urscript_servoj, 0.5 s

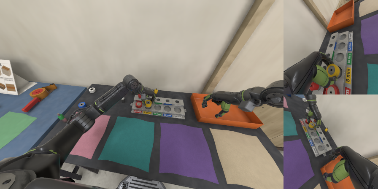R joints 105 79 -100 119 -91 56 -172, 441 -287 1018, 0 0 -100, 84 55 0, 52, tips 15 13 125, 24 80 126, 6 81 126, -10 40 66, -21 39 59. L joints 52 21 -46 91 55 -76 -4, 535 33 915, -1 -1 -100, -61 79 0, 39, tips 15 -21 124, 24 -74 126, 6 -75 125, -10 -42 56, -22 -42 51. Torso joints 424. Base. Head 9 43. Camera 105 11 1398, 72 11 -69, 15 -99 0
servoj([1.8343, 1.3711, -1.7534, 2.0701, -1.5835, 0.9694, -2.9985]) # right
rq_move(117) # right
set_thumb([0.015, 0.013, 0.125]) # right
set_index([0.024, 0.080, 0.126]) # right
set_middle([0.006, 0.081, 0.126]) # right
set_ring([-0.010, 0.040, 0.066]) # right
set_little([-0.021, 0.039, 0.059]) # right
servoj([0.9058, 0.3651, -0.8067, 1.5879, 0.9563, -1.3329, -0.0674]) # left
rq_move(151) # left
set_thumb([0.015, -0.021, 0.124]) # left
set_index([0.024, -0.074, 0.126]) # left
set_middle([0.006, -0.075, 0.125]) # left
set_ring([-0.010, -0.042, 0.056]) # left
set_little([-0.022, -0.042, 0.051]) # left
set_torso([0.424])
set_base([0.000, 0.000, 0.0000])
set_head([0.1504, 0.7581])

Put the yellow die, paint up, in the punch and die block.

set_middle([0.006, 0.080, 0.126]) # right
set_ring([-0.010, 0.041, 0.065]) # right
set_little([-0.022, 0.039, 0.059]) # right
servoj([0.8986, 0.3632, -0.8094, 1.5813, 0.9511, -1.3226, -0.0724]) # left
rq_move(190) # left
set_thumb([0.017, -0.046, 0.117]) # left
set_index([0.022, -0.061, 0.123]) # left
set_middle([0.006, -0.062, 0.122]) # left
set_ring([-0.011, -0.043, 0.055]) # left
set_little([-0.021, -0.042, 0.051]) # left
